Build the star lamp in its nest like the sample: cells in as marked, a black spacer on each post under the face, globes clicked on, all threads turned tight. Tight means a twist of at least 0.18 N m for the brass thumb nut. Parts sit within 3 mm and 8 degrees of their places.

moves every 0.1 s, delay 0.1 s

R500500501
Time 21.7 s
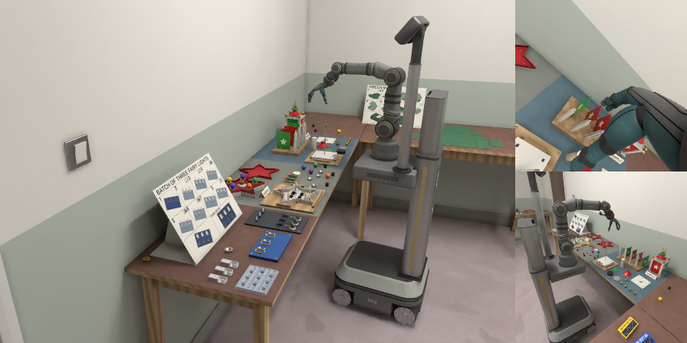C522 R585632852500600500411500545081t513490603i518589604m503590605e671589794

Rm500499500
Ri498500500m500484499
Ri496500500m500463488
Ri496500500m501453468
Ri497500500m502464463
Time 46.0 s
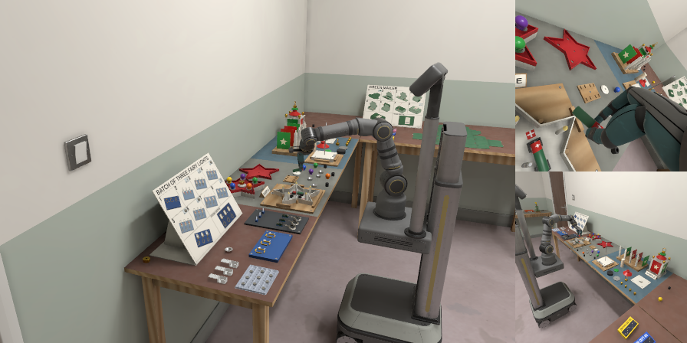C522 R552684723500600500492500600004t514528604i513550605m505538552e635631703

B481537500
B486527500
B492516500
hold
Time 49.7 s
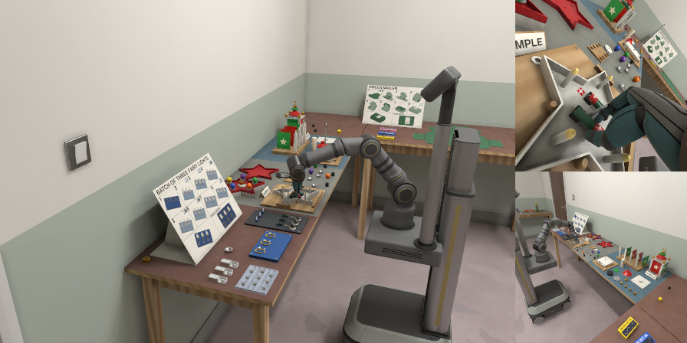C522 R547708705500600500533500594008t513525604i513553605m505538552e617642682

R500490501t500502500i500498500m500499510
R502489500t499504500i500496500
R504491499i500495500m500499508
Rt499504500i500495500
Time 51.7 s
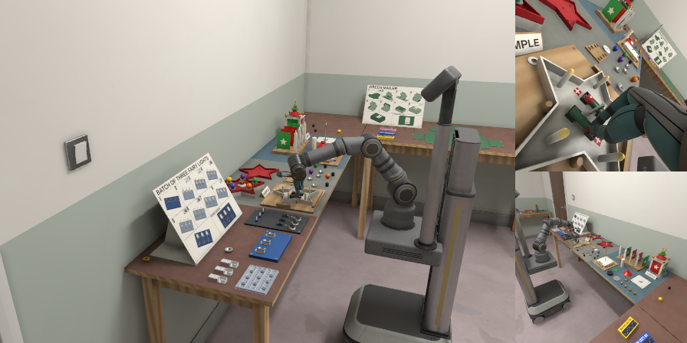C522 R548707705500600500533500594000t511535604i514543605m505536557e618641682

R499498500
R499491500
R500479501t501501499i500498499m500500502
R502468505t501491501i499509501m500500503
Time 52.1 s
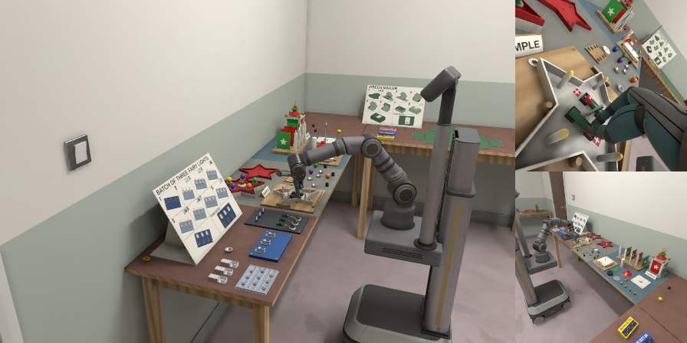C522 R548705705500600500533500594000t512535604i514542605m505536558e618641682

R509464519500499500500t501485501i499517501m500500504
R516468536500497500500t501486501i499516500
R523481552500493500500
R528494561500490500500
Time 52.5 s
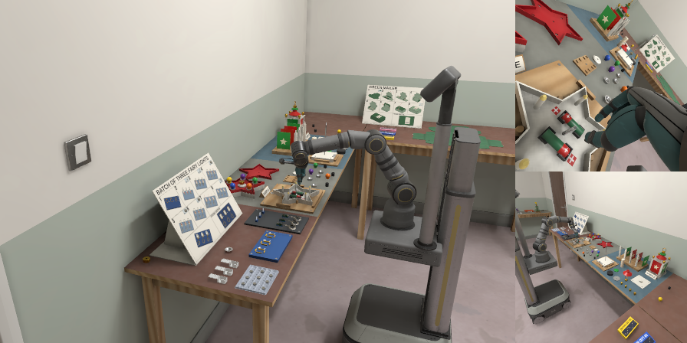C522 R552693713500600500531500595013t513521605i513557606m505536562e623638684

R530503565500487500500
R530505565500485500500
R530506565500483500500
R530506565500482500500
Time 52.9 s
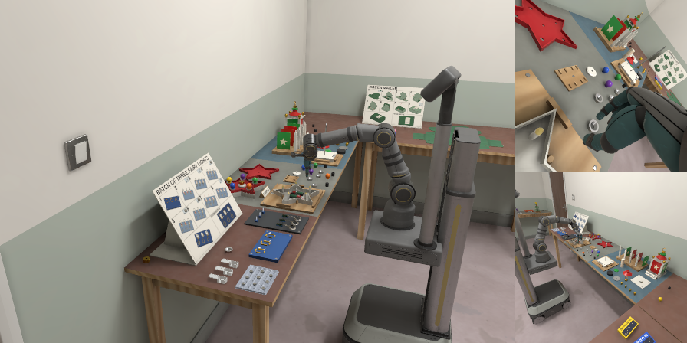C522 R562693738500600499514501599016t513519605i513560605m505536562e634632689

R530506565501482500500
R529505565501482500500
R529505566500482500500
R530505566500482501500
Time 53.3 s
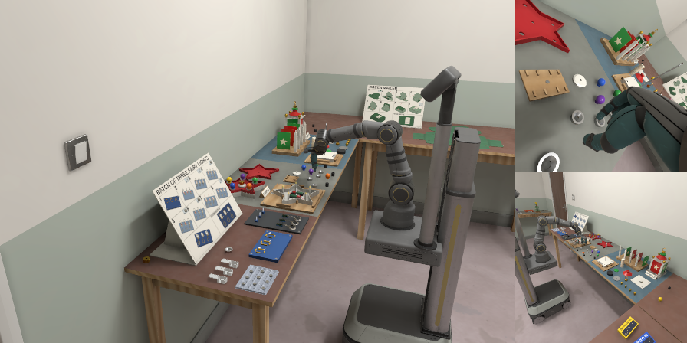C522 R573696762500600500490500599016t513519605i513560605m505536562e641630692

R530506566501482501500
R530506565501483500500
R528506563501486500500
R527505560501488500500
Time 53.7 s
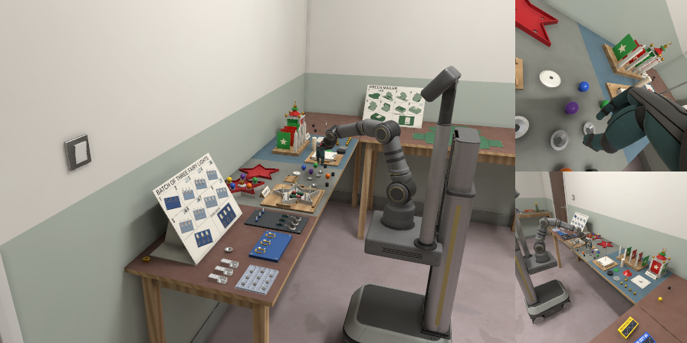C522 R584698787500600499468500595017t513519605i513560605m505536562e641632700

R524504553501491500500
R521504545
R516504535500498500500
R511503525
